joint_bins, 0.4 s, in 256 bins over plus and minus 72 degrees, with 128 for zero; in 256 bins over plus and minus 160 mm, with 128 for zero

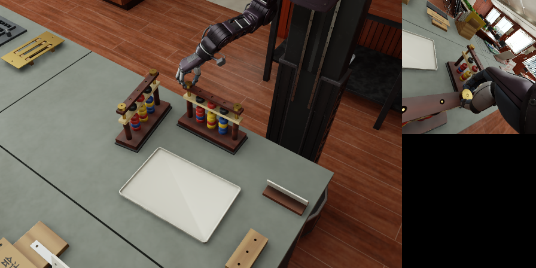R joints -21 8 7 123 -16 -72 42, 335 -282 194, 4 -4 -100, 75 -66 5, 18, tips 12 24 104, 20 53 105, 5 57 105, -8 36 47, -18 35 43. Torso joints 922. Base. Camera 1102 362 1061, -52 -41 -75, -60 80 -1

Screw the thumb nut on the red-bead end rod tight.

132 120 130 126 117 122 135 11 128 128 128 128 128 128 128 128 128 128 128 128 128 128 128 128 128 128 128
